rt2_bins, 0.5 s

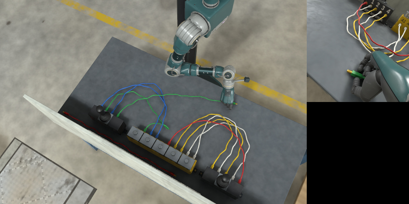R 381 -115 -2, 21 14 -97, 49 -87 -2, 8, tips 17 30 106, 18 63 108, 6 43 73, -10 40 64, -22 39 58. Base. Camera 646 -836 1760, -32 21 -92, 70 71 -9

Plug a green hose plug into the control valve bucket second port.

0 129 128 128 128 128 128 253 128 131 128 128 124 128 128 128 129 128 128 128 129 128 129 128 128 128
